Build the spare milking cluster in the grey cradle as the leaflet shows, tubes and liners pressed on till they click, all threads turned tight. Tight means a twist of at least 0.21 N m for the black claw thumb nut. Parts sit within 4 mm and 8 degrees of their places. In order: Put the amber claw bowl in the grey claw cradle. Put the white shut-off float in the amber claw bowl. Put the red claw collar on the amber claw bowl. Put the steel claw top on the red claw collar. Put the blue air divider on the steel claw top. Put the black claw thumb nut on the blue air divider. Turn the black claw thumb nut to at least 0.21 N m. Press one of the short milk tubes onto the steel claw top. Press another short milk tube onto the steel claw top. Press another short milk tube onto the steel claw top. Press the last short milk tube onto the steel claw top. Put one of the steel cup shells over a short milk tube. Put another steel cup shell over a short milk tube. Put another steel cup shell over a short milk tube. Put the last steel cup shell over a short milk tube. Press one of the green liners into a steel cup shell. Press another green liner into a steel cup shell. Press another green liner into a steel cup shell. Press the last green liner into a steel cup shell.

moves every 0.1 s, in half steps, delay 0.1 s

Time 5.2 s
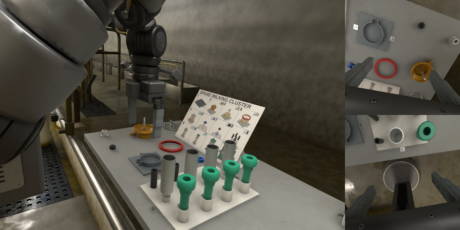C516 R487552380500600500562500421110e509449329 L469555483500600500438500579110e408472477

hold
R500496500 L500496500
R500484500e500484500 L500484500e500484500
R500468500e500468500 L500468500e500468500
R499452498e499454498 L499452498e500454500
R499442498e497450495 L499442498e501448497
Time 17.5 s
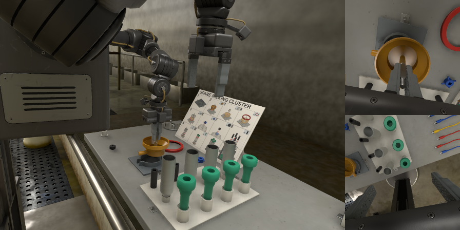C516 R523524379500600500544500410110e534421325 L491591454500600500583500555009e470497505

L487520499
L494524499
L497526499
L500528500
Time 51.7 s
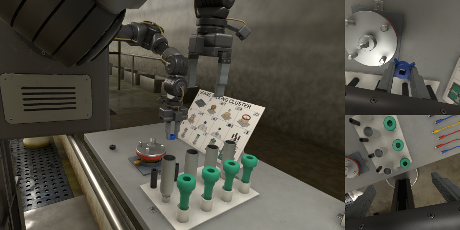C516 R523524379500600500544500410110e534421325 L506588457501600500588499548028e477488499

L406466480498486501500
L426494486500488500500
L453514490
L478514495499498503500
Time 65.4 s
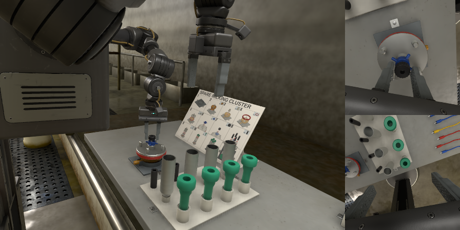C516 R523524379500600500544500410110e534421325 L487590454500600501402500481034e470494504

L500498500500382500500
L500500500500380500500e500500500
L500500500500380500500
L499500498500378500500
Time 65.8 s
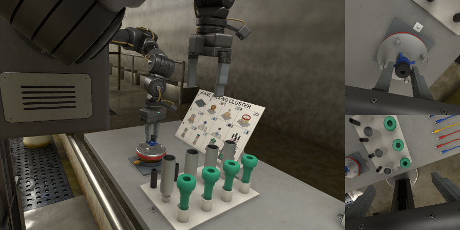C516 R523524379500600500544500410110e534421325 L487590454499600500447500415034e470494505

L500500500500380500500
L500500500500380500500e501500497
L500500500500380500500
L500500500500380500500
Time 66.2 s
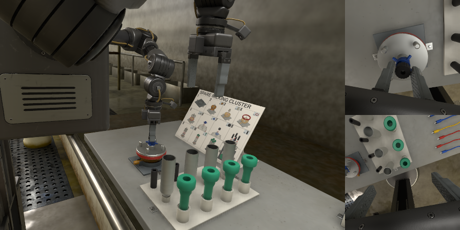C516 R523524379500600500544500410110e534421325 L487591454500600500526500403034e470495505

L500500500500380500500
L500500500500380500500e501502497
L500500500500380500500
L500500500500382500500
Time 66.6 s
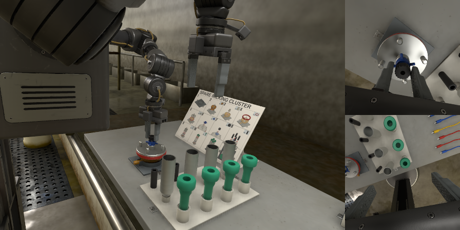C516 R523524379500600500544500410110e534422325 L487591454500600500593500462034e469496505

L500498500500380500500
L499500498500380500500e501498502
L500500500500380500500
L500500500500380500500
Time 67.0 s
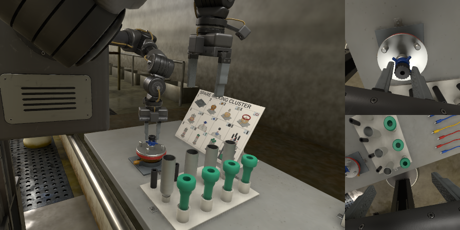C516 R523524379500600500544500410110e534421325 L487591454500600500595500531034e469496505

L500500500498380501500
L500500500498380501500e499502498
L500500500500380500500
L499500498500386500500
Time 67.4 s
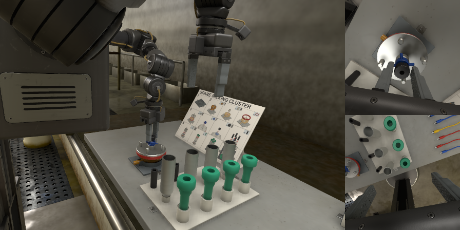C516 R523524379500600500544500410110e534421325 L487591454500600500533500595034e469496505

L499500498500426500500
L500500500500468500500
hold
hold
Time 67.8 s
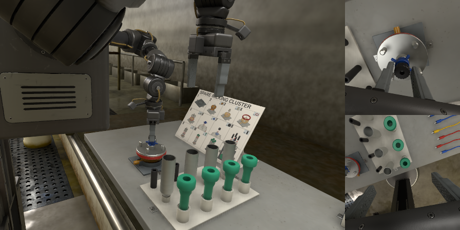C516 R523524379500600500544500410110e534421325 L487591454500600500490500599034e469497505

hold
L500500500500500500489
hold
hold
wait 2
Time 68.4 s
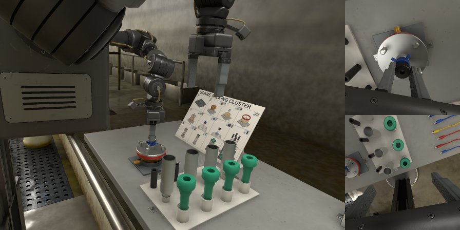C516 R523524379500600500544500410110e534421325 L488591454501600500489500599027e469497505

hold
L497500499500524500495
L497500499500568500500e502492499
L498500501500604500500
L500500500501618502500
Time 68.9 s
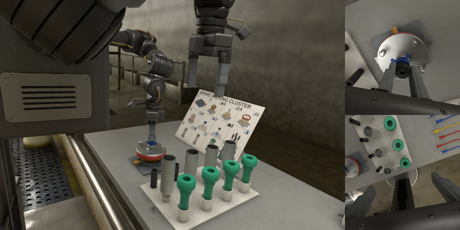C516 R523524379500600500544500410110e534421325 L488591454501600500508500600026e469497506

L500500500501620502500
L500500500500620500500
L500500500500618500500e501494502
L500500500500618500500
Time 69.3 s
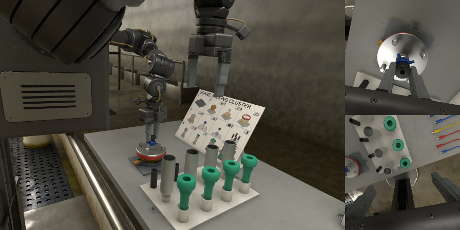C516 R523524379500600500544500410110e534421325 L488591454500600500578500563026e469497505

L500500500500620500500
L500500500500622500500
L500500500500620500500e505492497
L500500500500618500500
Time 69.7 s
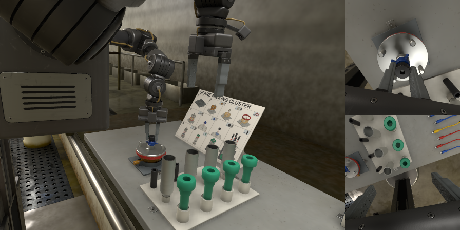C516 R523524379500600500544500410110e534421325 L487591454500600500599500486026e469496505

L500500500500620500500
L500500500500620500500
L500500500500620500500
L500500500500620500500e503494501
